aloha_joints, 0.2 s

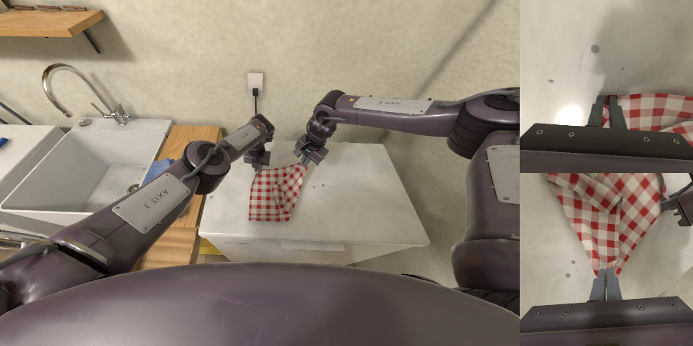R joints 95 32 -117 81 -62 7 6, 561 -185 967, 7 5 -100, 72 69 9, 2. L joints 72 -18 -123 13 -63 21 122, 602 7 863, 3 -2 -100, -18 -98 2, 9. Torso joints 844. Base. Head 0 56. Camera 128 -2 1542, 56 0 -83, 0 -100 0
[1.259, -0.308, -2.154, 0.234, -1.096, 0.374, 2.122, 0.08, 1.666, 0.562, -2.043, 1.421, -1.077, 0.116, 0.112, 0.02, 0.844, 0.000, 0.000, 0.000, 0.000, 0.978]

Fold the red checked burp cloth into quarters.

[1.275, -0.267, -2.130, 0.313, -1.085, 0.335, 2.147, 0.07, 1.666, 0.561, -2.043, 1.420, -1.077, 0.116, 0.111, 0.03, 0.844, 0.000, 0.000, 0.000, 0.000, 0.978]
